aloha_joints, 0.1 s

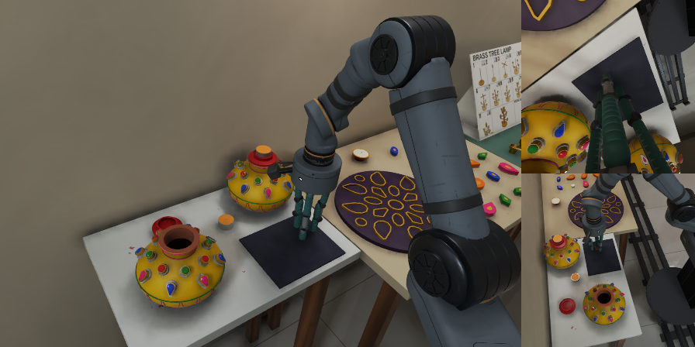R joints 34 -24 35 112 -10 38 60, 535 -149 788, 0 0 -100, -98 -17 0, 30. Torso joints 667. Base. Camera 69 353 1426, 64 -49 -59, -56 -82 7
[0.591, -0.414, 0.608, 1.956, -0.173, 0.670, 1.048, 0.24, 0.667, 0.000, 0.000, 0.000]

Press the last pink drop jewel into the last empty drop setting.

[0.589, -0.414, 0.619, 1.961, -0.168, 0.649, 1.060, 0.24, 0.667, 0.000, 0.000, 0.000]
